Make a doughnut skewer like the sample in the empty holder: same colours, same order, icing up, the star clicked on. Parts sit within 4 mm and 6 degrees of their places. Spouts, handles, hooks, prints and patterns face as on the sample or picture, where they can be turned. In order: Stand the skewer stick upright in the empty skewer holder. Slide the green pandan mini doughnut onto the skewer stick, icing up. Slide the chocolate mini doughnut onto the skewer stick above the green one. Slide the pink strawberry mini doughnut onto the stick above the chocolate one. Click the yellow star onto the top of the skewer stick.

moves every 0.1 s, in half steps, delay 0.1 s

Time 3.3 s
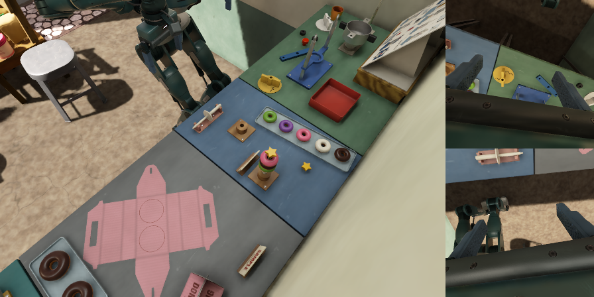C560 R457631409499600500443499418110e386594426 L514632489500600501557499582110e549589554

hold
B501499499
B503496498
B506492495
B509487493
B512483491
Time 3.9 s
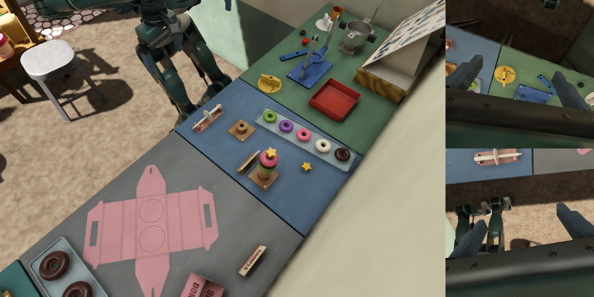C560 R456631406499600500442499418110e385594422 L514632485500600500558500582110e549589548

B515479489
B517476486
B519473484
B521470483
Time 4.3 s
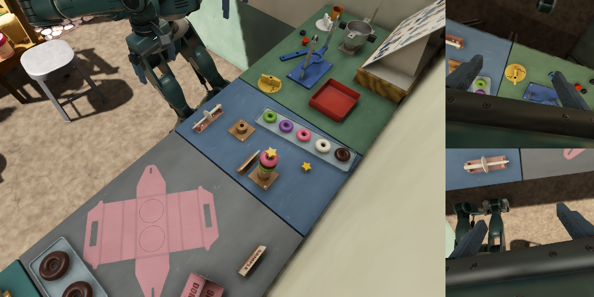C560 R451631394499600500439499420110e380594412 L512632471500600500561499579110e549589532

B523467482
B524466481
B525464480
B526462479
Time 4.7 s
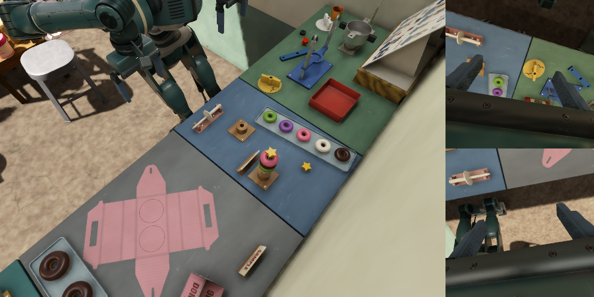C560 R443631376499600500435499424110e373594398 L508632450500600501565499576110e549589507

B527461478
B527461478
B527462478
B527463479
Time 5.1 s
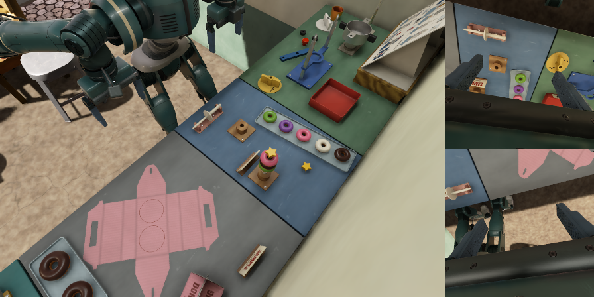C560 R431631356499600500430499428110e363594382 L501632425500600501570499571110e546589480

B526464480
B524465480
B523467481
B521470483
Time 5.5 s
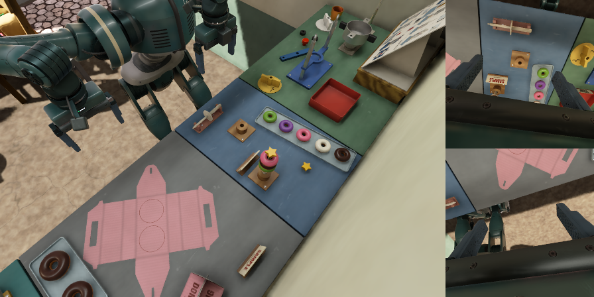C560 R420631338499600500426499433110e354594369 L494632402500600501574499567110e542589455

B520472484
B517475486
B515479488
B512483491
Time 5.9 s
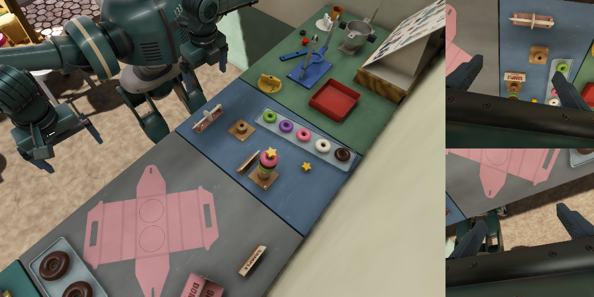C560 R410631324499600500423499436110e346594359 L487632386500600501577499563110e538589437

B509487493
B506491495
B504495497
hold
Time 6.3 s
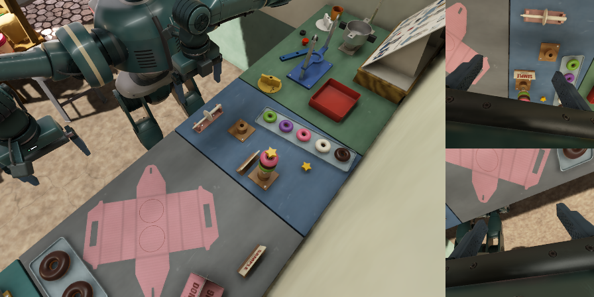C560 R406631319499600500421499438110e343594356 L484632378500600501579499562110e536589430

hold
hold
hold
hold
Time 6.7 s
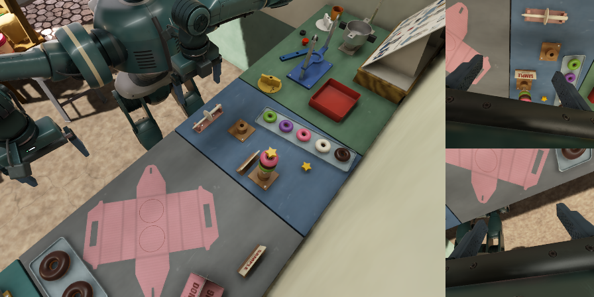C560 R406631319499600500422499438110e343594356 L484632379500600500579499562110e536589430

L509502506499488504460
L520506511497476506460
L535508520494462509460
L545510524494452513462
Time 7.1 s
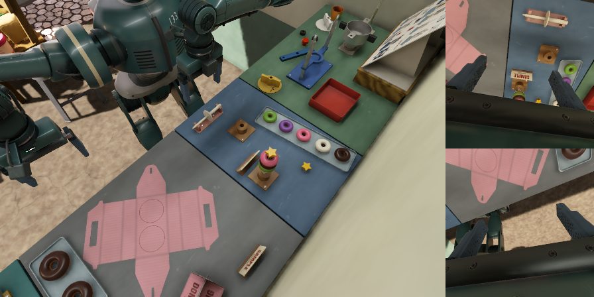C560 R406631319499600500422499438110e343594356 L488633381497600498567504574091e541590435

L548512526493444515500
L550514528493442515500
L552512529493440515500e540514577
L552512529493440515500e534514578
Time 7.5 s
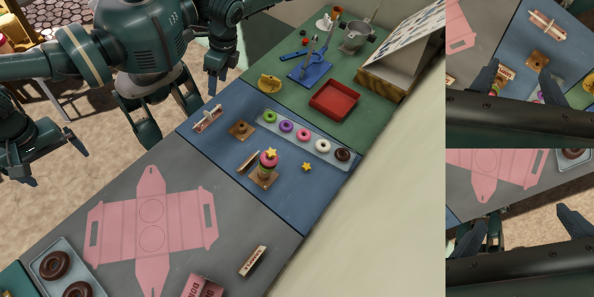C560 R406631319499600500421499438110e343594356 L499636387488599489529514595062e551594451

L552512529493440515500e531518580
L552512527493442515500e526522577
L552512527493442515500e520522578
L552512527493440515500
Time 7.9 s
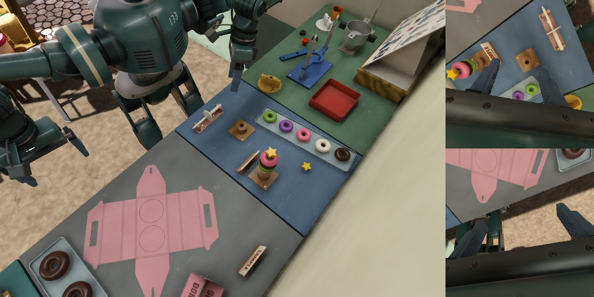C560 R406631319499600500421499438110e343594356 L510638393484596477483520596062e557599469

L554512527493440515500
L554512527493440515500
L554512529494442513500
L554514529494442513500
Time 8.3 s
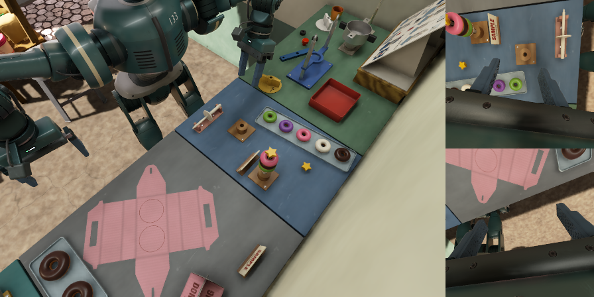C560 R406631319499600500422499438110e343594356 L522641399487593466440520577062e559605485

L552514529493442515500
L554512529493440515500
L556512529493440515500
L554514527493442515500
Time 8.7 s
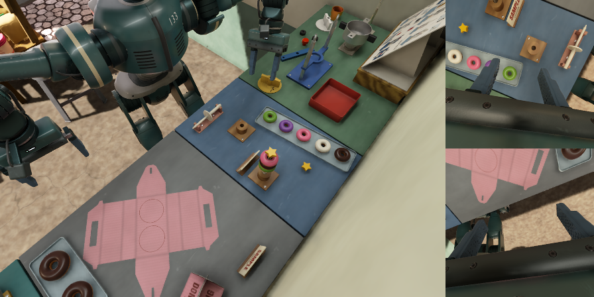C560 R406631319499600500421499438110e343594356 L534644406494590456411515542062e557612500

L554514527493442515500
L554512529493442515500
L552512529493444515500
L546512526496448513500
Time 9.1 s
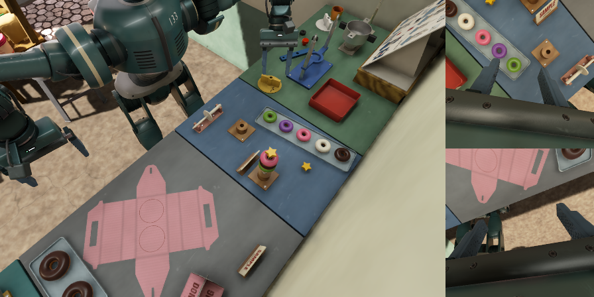C560 R406631319499600500421499438110e343594356 L546647412505587451400505500062e554618510

L535510520496460510500
L522506512497476506500
L511502506500488502500
hold
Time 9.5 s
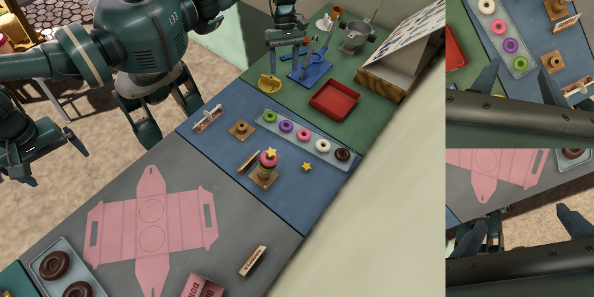C560 R406631319499600500421499438110e343594356 L551648415511587451402500478062e552621514

hold
hold
R500502500500502500500
R498506498500506498500
R495514495501512496500 L500500500
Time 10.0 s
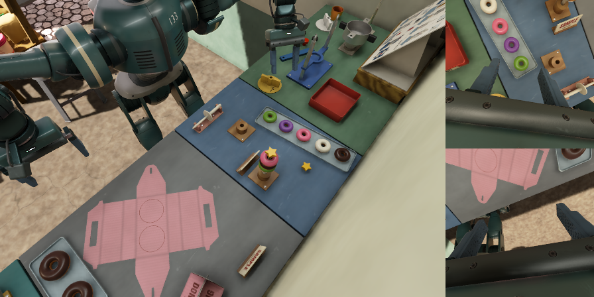C560 R406631319499600500421499439110e343595356 L551648415511587451402500478062e552620514

R493522495501520492500e488520502
R495532495504526490500e483526503
R497538493504532488500e482536501
R499546494506538487500e480546501
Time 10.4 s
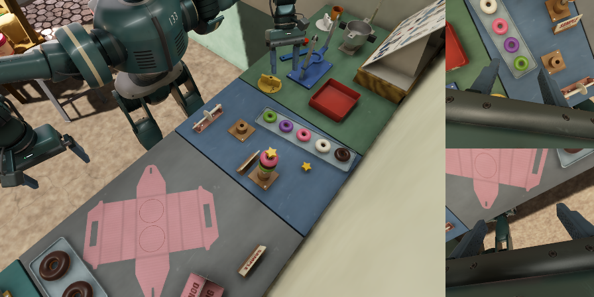C560 R405637318505600501412505453110e339601356 L551648415511587451402500478062e552620514

R507554495509540485500e482550499
R516560499511542484500e485560495
R526564502513544484500e489566492
R541568509517546483500e496568489
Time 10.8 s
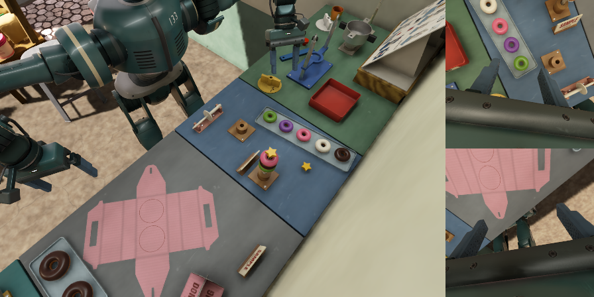C560 R407649317518598504403518483110e336614355 L551648415511587451402500478062e552620514

R556568515519546481500e503570484
R571566522521542481500e511576482 Le498502500
R588560531524540480500e522576475
R604552543527538482500e535572469 Le495494503
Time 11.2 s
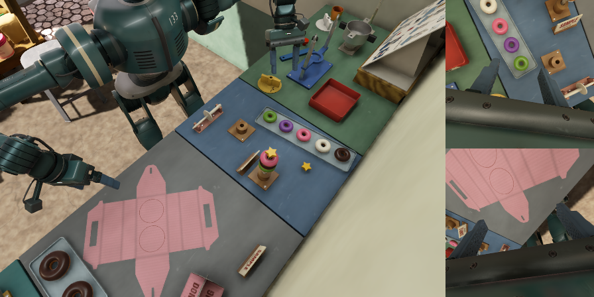C560 R421664321534593510407532519110e339630351 L551648415511587451402500478062e552621514

R613546555529534484500e544564467
R619534566529528484500e556560465
R623524579531524487500e565550462
R621514591530520491500e574536459
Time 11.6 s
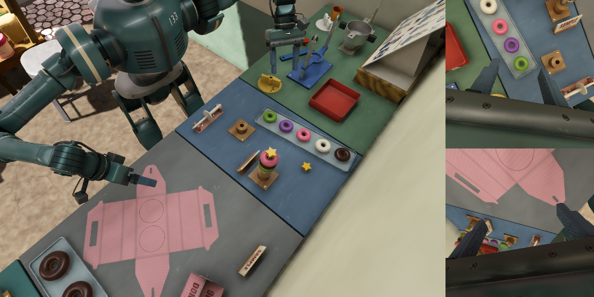C560 R446673334548585520419535547110e351643343 L551648415511587451402500478062e552620514

R613506602530516493500e575526462
R602500610529512497500e581518463
R587496612526510500500e583504465
R575494614522506502500e582496469
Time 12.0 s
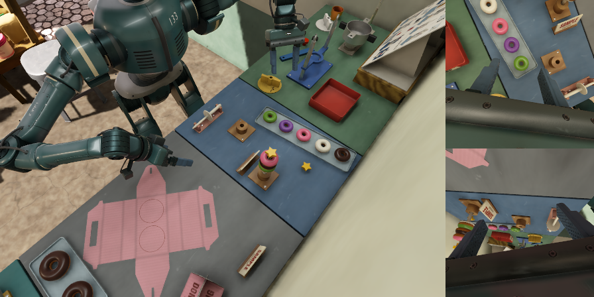C560 R470674357554578532426526562110e369647334 L551648415511587451402500478062e552620514

R558496613520504503500e579490474
R541498606519502507500e576486480
R529502598517502509500e570478483
R518504586513502510500e563472486
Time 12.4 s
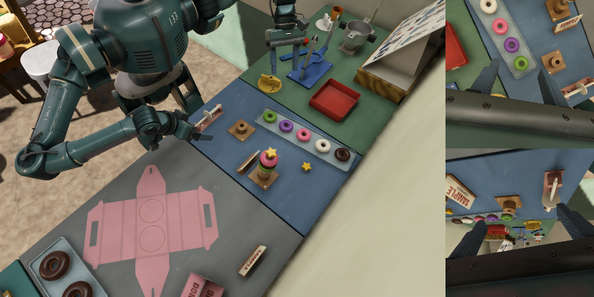C560 R481673381552575542427514567110e386644330 L551648415511587451402500478062e552620514

R508506576509502510500e556472491
R501508565507500509500e548474494
R498510552507500509500e539478496
R496508540505500509500e531480497
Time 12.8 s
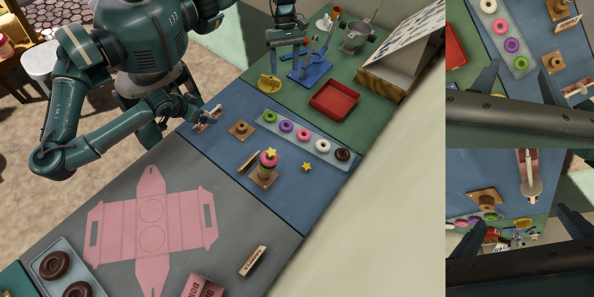C560 R483674397547576546427504568110e397638328 L551648415511587451402500478062e552620514

R495506530e524484500
R497504516501500504500e516490501
R499502508
R500500502500500500500
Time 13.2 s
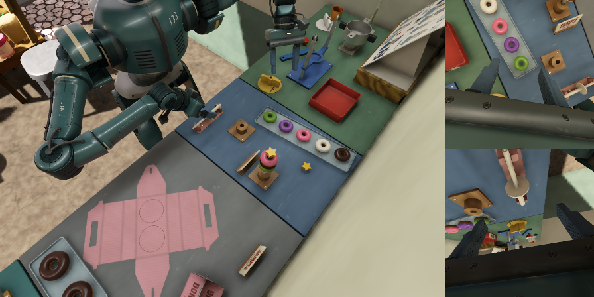C560 R482675402543577547427500568110e401636328 L551648415511587451402500478062e552620514

hold
hold
R500516498500500500460
R502534498500500500460
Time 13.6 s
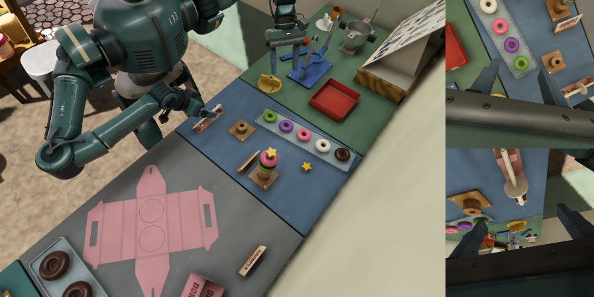C560 R482676402544577547427500568110e400636328 L551648415511587451402500478062e552620514

R502550500500500500460
R500558500500498500460
R500560500500498500460
R500558500500500500460
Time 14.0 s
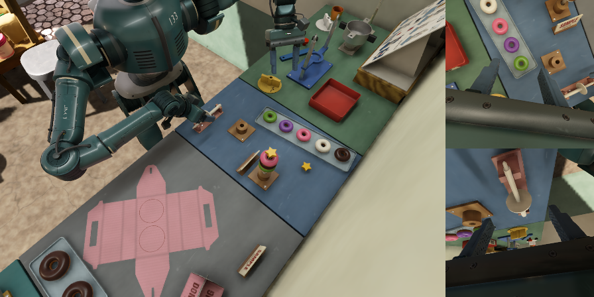C560 R482687402543577548426500567078e400643329 L551648415511587451402500478062e552620514

R500546500500500500460
R500534498500500500460
R500518498500500500460e502500500
R500504500500500500460e502496498
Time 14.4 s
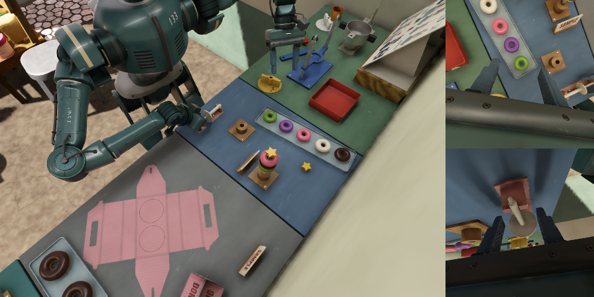C560 R482696402543577548426500567042e399647330 L551648415511587451402500478062e552620514

R500500500500500500462
hold
R500500500
hold
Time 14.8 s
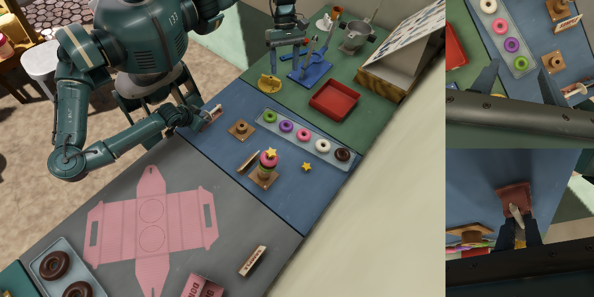C560 R482696403543576548426500567008e399647330 L551648415511587451402500478062e552620514

hold
R502496498
R503478496498500500500
R505458495494496499500
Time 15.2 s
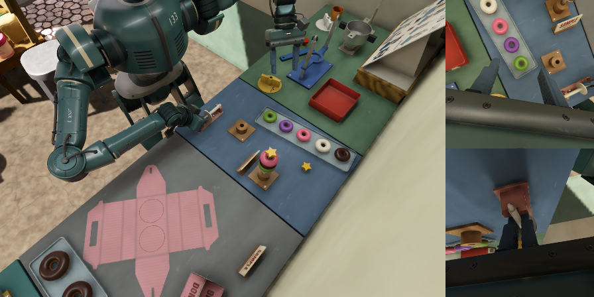C560 R482694402543577548426500567007e400646330 L551648415511587451402500478062e552620514

R508450489486490498500
R513454482476482496500
R520462475466472494500
R528470468459466493500
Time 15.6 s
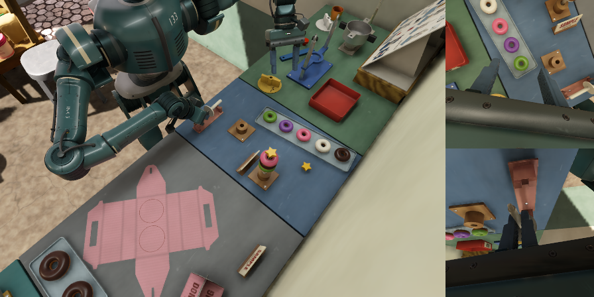C560 R486684397539584537416516552007e406637328 L551648415511587451402500478062e552620514

R530474468455464493500e552444504
R529474474455464493500e553440509
R530472479453462492500
R529472482455462493500
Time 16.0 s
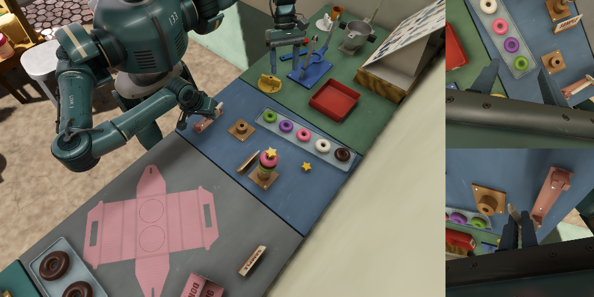C560 R492679392536591520408532523007e417625330 L551648415511587451402500478062e552620514

R527470486455464491500
R526472490453464490500
R525474494453462492500
R525474498453462492500
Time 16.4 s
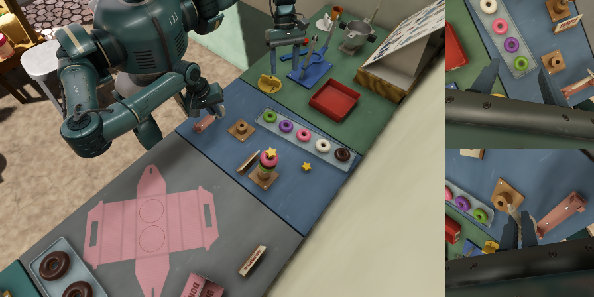C560 R498673390540592498410539483007e427614335 L551648415511587451402500478062e552620514

R522476504455464493500
R519478507455464493500
R517480509455464493500
R514482510453464492500
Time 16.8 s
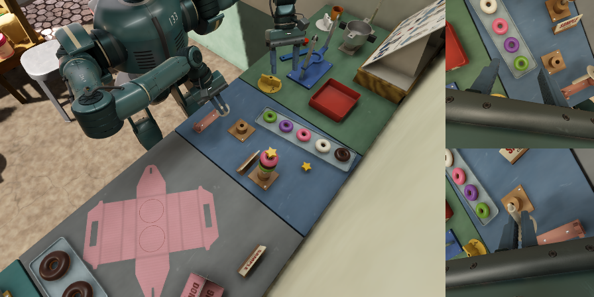C560 R502668391549585479422532447007e435605341 L551648415511587451402500478062e552620514

R512486514453462492500
R510488516455462493500
R508492515457466493500
R504496515461470494500
